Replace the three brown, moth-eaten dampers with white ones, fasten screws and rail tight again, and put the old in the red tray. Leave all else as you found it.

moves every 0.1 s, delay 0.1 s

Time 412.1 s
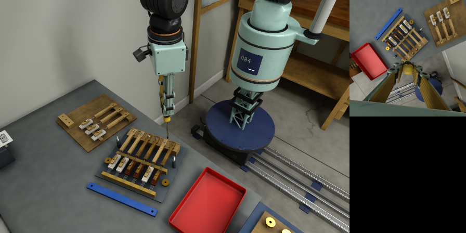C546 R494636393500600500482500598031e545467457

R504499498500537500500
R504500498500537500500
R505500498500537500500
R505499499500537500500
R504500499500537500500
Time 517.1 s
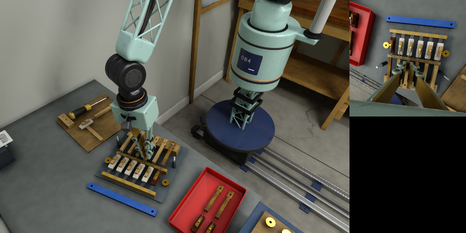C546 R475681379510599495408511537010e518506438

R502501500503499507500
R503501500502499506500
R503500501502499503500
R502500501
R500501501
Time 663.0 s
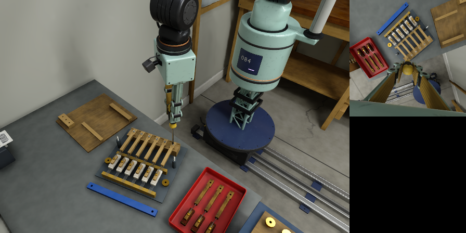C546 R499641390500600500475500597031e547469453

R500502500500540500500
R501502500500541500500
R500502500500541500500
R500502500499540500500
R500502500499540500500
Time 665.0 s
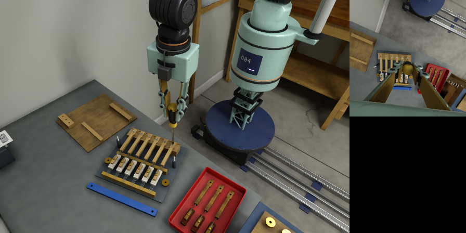C546 R499640391500600500590500457031e547468453

R500497500500468500500
R500500500500461500500
R500500500500460500500
R499500500500461500500
R499500500500461500500
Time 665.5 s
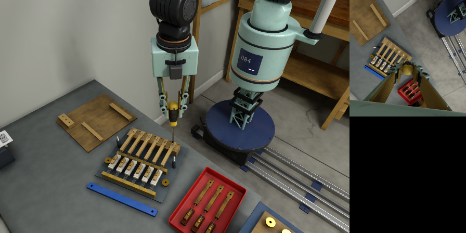C546 R499639391500600500598500519031e547467454

R500499500500461500500
R500500500500460500500
R500500499500460500500
R500500499500461500500
R500499500500461500500
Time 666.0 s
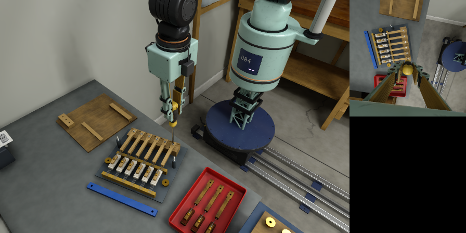C546 R499639390500600500557500582031e547468454

R500500500500460500500
R500500500500460500500
R500500500500460500500
R500500500500460500500
R500500500500461500500
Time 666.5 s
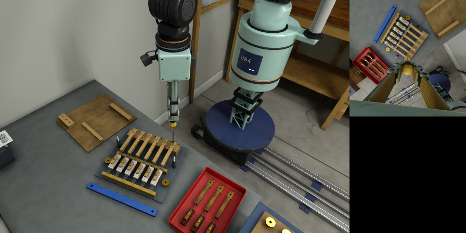C546 R499639390500600500484500599031e547468454

R500500500500460501500
R500499499500460501500
R501499499500460500500
R500500500501460500500
R500500500500461500500
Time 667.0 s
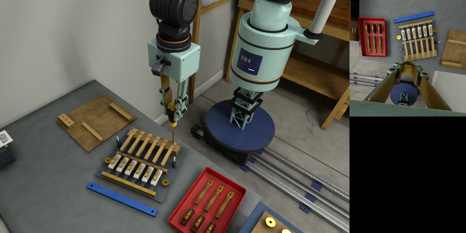C546 R499639390500600500419500559031e547468454

R501500500500460500500
R500500500500460500500
R500500500500461500500
R500499500500460500500
R501499500500460500500
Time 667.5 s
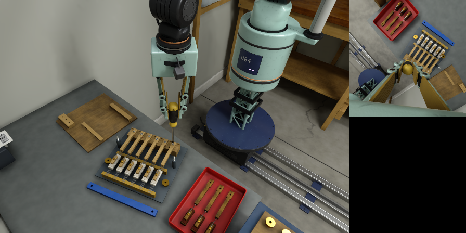C546 R499639390500600500401500486031e547468454

R501500500500461500500
R500500500500460500500
R500500501500460500500
R500500501500461500500
R500500500500460500500
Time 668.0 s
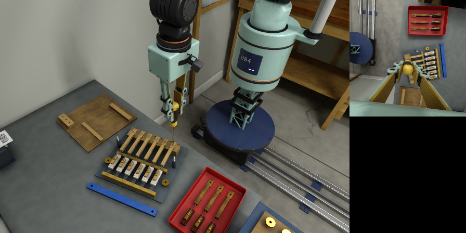C546 R499639390500600500439500421031e548468454

R500499500500464500500
R500499500500479500500
hold
R500500500500499500500
hold
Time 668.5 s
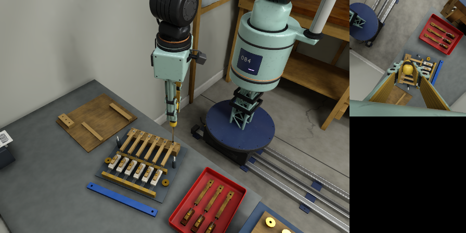C546 R499639390500600500477500403031e548468454

hold
R501501500
R501503500
R500506500
R500506500500503500500
R500504500500517500500
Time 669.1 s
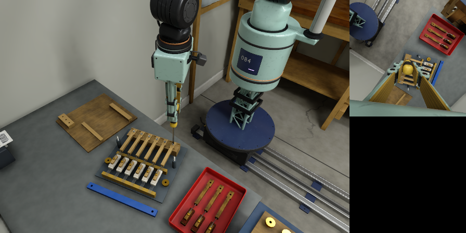C546 R499640390500600500477500403031e547468453

R500503500500532500500
R500502499500539500500
R500502499500540500500
R500502500500540500500
R499502500499540499500
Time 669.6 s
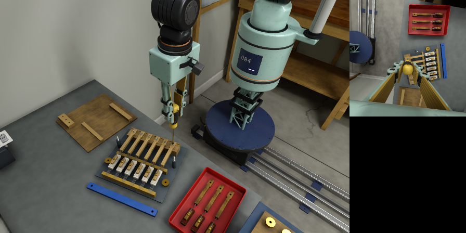C546 R499641390499600500429500430031e547469453

R499502500499540499500
R499502500500540500500
R500502500500540500500
R500502500500540500500
R499502500499541500500
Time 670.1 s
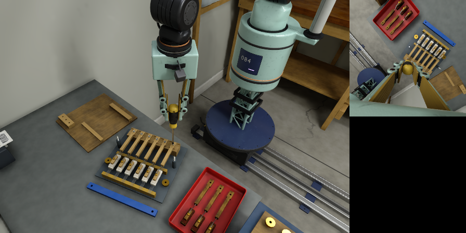C546 R499641390499600500400499500031e547469453

R499502500500540499500
R499502501499540500500
R500502501499540500500
R500502500500540500500
R500502499500540499500
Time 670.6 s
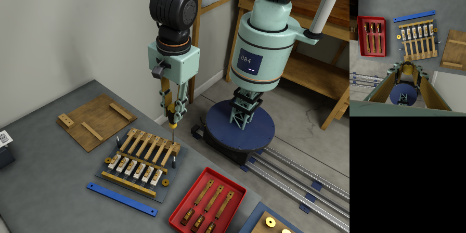C546 R499641390500600500428500570031e547469453

R500502500500540500500
R500502501499540500500
R500502500499540500500
R500502500500540499500
R500502500499540500500
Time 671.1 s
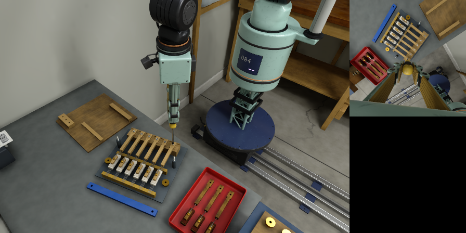C546 R498641390500600500498500600031e547469453

R500502501499540500500
R500502500499540500500
R500502500500540500500
R500502500500540500500
R500502500499540500500
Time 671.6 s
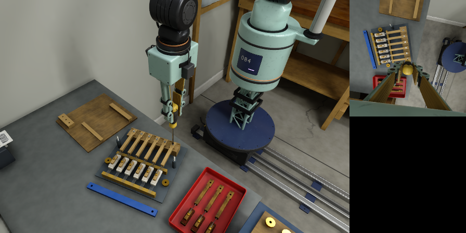C546 R499641391500600501568500573031e547469453

R500502500499540500500
R500502500500540500500
R500502500500540500500
R501502500499540500500
R501502500499540500500
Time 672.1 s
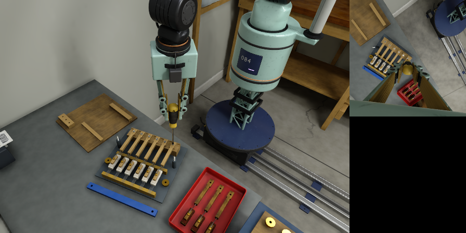C546 R499641391500600500600500505031e546469453

R500502499500536500500
R500502499500522500500
hold
hold
hold
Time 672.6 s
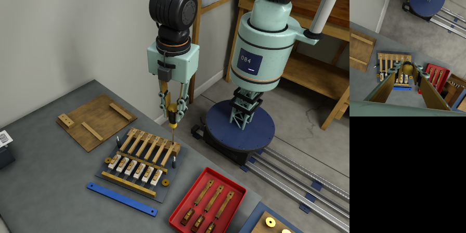C546 R499641391500600500590500456031e547469453

R500497500
R500493500500497500500
R500493500500483500500
R499498499500467500500
R499500500500461500500
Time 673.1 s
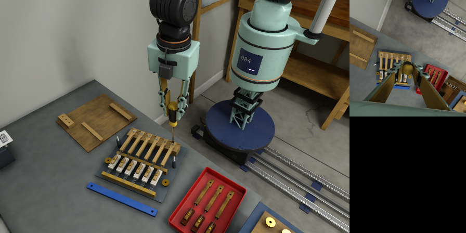C546 R499639391500600500594500467031e547468454

R500499500500461500500
R500499500500461500500
R500500500500460500500
R500500500500461500500
R500500500500460500500
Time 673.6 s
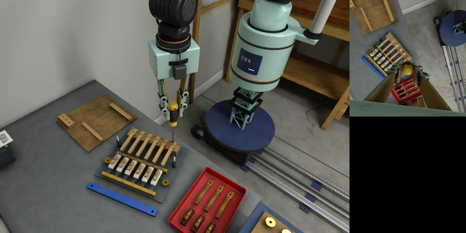C546 R499639391500600500591500541031e547468454

R500500500500460500500
R500500499500461500500
R499500499500460500500
R499500500500460500500
R500500500500461500500
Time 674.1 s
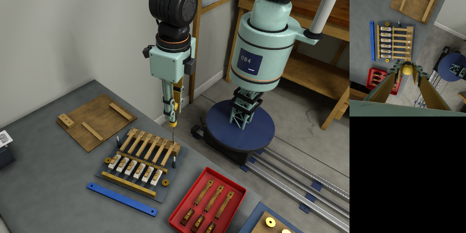C546 R499639390500600500537500593031e547468454

R501499500500461500500
R501500500500460500500
R500500500500460500500
R500500500500460500500
R500499500500460500500
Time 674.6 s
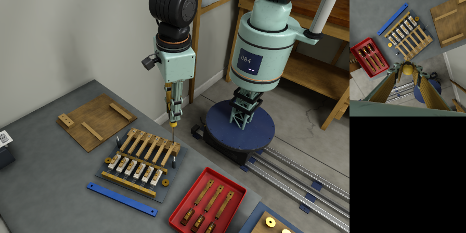C546 R499639390500600500461500592031e547468454

R500499500500460500500
R500500499500460500500
R501500499500460500500
R501500500500460501500
R500500501500460501500
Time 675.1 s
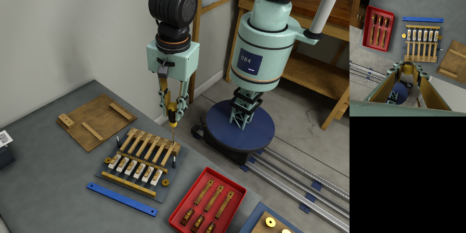C546 R499639390500600500408500539031e547468454

R500500500500461500500
R500500500500461500500
R500499500500461500500
R500499500500460500500
R500500500500460500500
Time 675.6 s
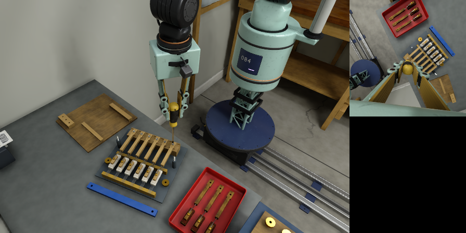C546 R499639390500600500404500471031e548468454

R500500501500460500500
R500500501500461500500
R501499500500460500500
R501500500500464500500
R500500500500479500500
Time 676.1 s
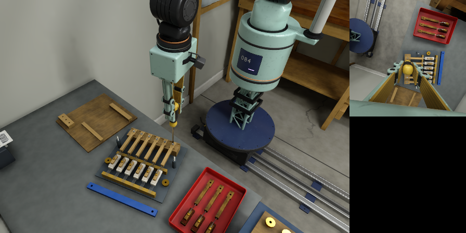C546 R499639390500600500459500409031e548468454

hold
hold
R500500500500500500500
R500501500
R500502500
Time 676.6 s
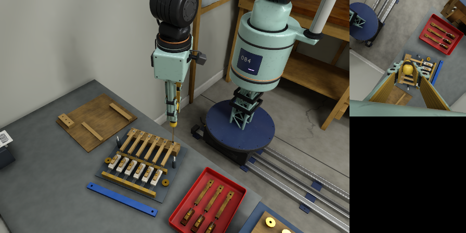C546 R499640390500600500477500403031e547468454

R500505500
R501506500500503500500
R500504500500517500500
R500502500500532500500
R500502499500539500500
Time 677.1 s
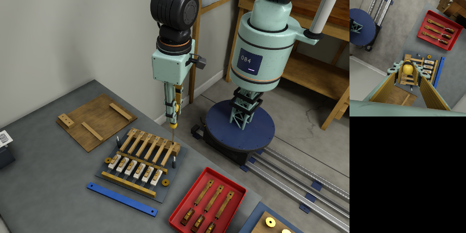C546 R499641390500600500460500408031e547469453

R500502499500540500500
R500502500500540500500
R499502500500540500500
R499502500500540500500
R499502500500540500500
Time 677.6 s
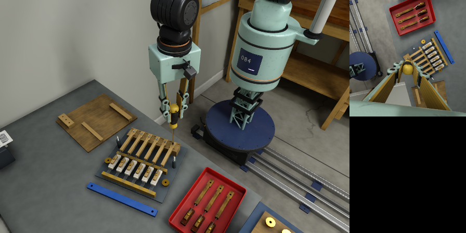C546 R499641390500600500407500462031e547469453

R500502501500540500500
R500502501500540500500
R500502500500540500500
R500502500500541500500
R500502500500540500500
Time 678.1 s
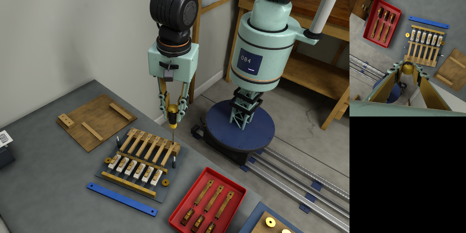C546 R499641390500600500407500537031e547469453

R499502501499540499500
R499502501499540499500
R500502501500540500500
R501502500500540500500
R500502500500540500500
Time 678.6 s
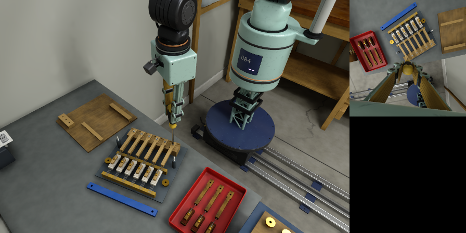C546 R499641390500600500460500592031e546469453

R500502500500540499500
R500502500499540499500
R500502501499540500500
R500502500499540500500
R500502499500540500500
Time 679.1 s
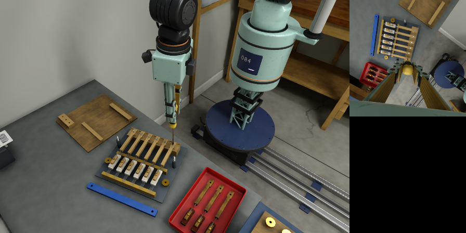C546 R499641391500600500535500594031e546469453

R500502500500540500500
R500502501499541500500
R500502501499540500500
R500502500499540500500
R501502499500540500500
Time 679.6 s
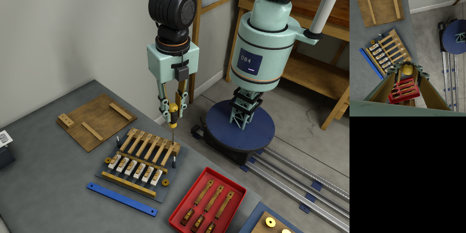C546 R499641391501600500587500549031e546469453

R500501500500540501500
R500502500500540500500
R500502500499540500500
R500502500500536500500
R501502500500521501500
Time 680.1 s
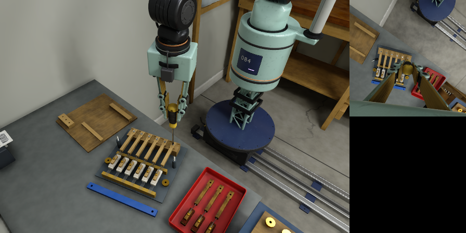C546 R499641391501600500594499467031e546469453

hold
hold
R499501500500500500500
hold
R500496500
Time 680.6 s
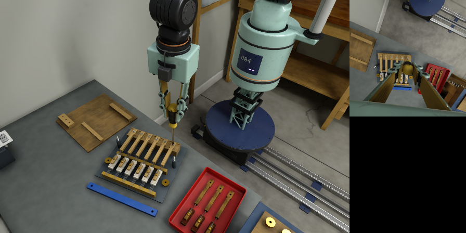C546 R499641391500600500590500456031e547469453

R500493499500496501500
R500494500500481501500
R500498500500466500500
R499499500500460499500
R499499500500460500500
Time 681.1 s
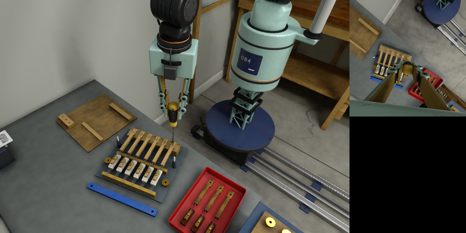C546 R499640391500600500600500490031e548468454

R500500500500461500500
R500500500500461500500
R499500499500461500500
R500500499500460500500
R500500500500460500500
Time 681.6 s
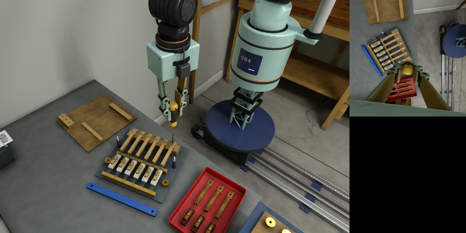C546 R498639391500600500579500562031e547468454

R500500500500460500500
R500500500500461500500
R500499500500460500500
R500499500500460500500
R500500500500460500500
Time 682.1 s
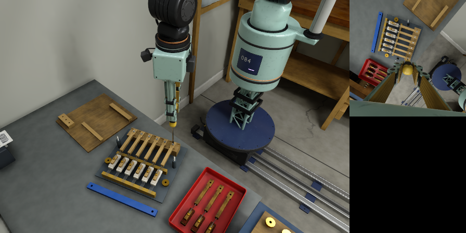C546 R498639390500600500512500599031e547468454

R500500499500460500500
R500500499500461500500
R501500500500461501500
R501500500500460501500
R501499500500460500500
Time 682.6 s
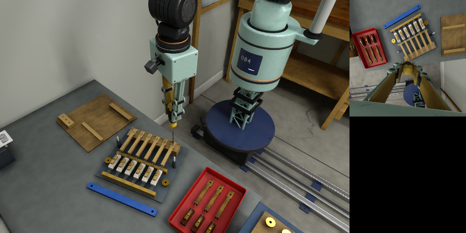C546 R499640390500600500440500580031e547468454

R500500500500460500500
R500500500500461500500
R500500500500461500500
R500500500500460500500
R500500500500460500500
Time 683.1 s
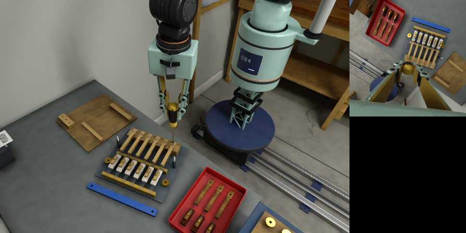C546 R499640390500600500401500515031e547468454

R500499500500461500500
R500499500500460500500
R501500501500460500500
R501500501500460500500
R500500500500460501500
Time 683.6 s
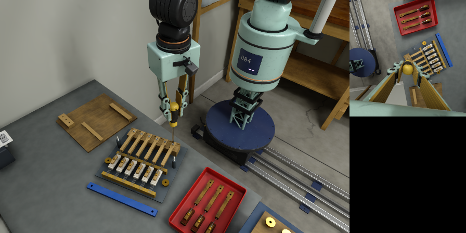C546 R499639390500600500415500448031e547468454

R500499500500460500500
R500500500500460500500
R500500500500465500500
R500500500500481500500
hold
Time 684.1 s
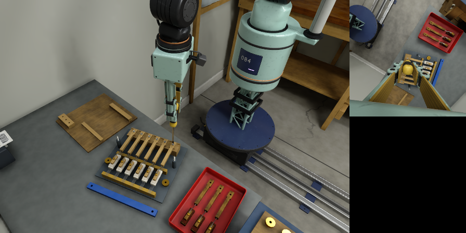C546 R499640390500600500476500403031e547468454

R500499500500500500500
hold
R500500500
R500502500
R500504500
R500506500500499500500
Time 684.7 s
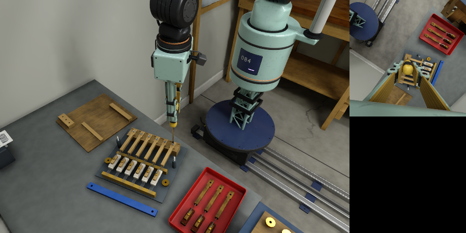C546 R499640390500600500477500403031e547468454

R500506500500504500500
R500503500500521500500
R500502500500535500500
R500502500500539500500
R500502500500540500500
